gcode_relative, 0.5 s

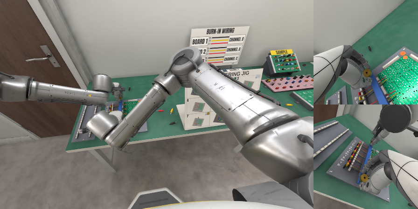R 487 144 46, 0 0 -100, 100 -9 0, 24, tips 15 30 134, 26 70 135, 7 69 135, -11 44 63. L 705 145 46, 0 -1 -100, -100 8 0, 24, tips 15 -31 134, 25 -70 135, 7 -71 135, -11 -44 64. Base. Camera 133 -8 600, 65 -10 -75, -15 -99 0

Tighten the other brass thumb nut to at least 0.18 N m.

T1 G91 G1 X-0.1 Y0.3 Z-0.5 A0.0 B0.4 C64.2 S22.4
T1 M100 (thumb) 0.6 3.8 0.1
T1 M100 (index) 0.0 -1.6 0.0
T1 M100 (middle) 0.0 -1.6 0.0
T1 M100 (ring) 0.0 0.0 7.7
T2 G91 G1 X0.8 Y0.5 Z-0.2 A0.0 B0.2 C63.8 S21.9
T2 M100 (thumb) 0.6 -3.4 -0.1
T2 M100 (index) 0.1 2.4 0.1
T2 M100 (middle) 0.0 2.0 0.1
T2 M100 (ring) 0.0 0.0 6.9
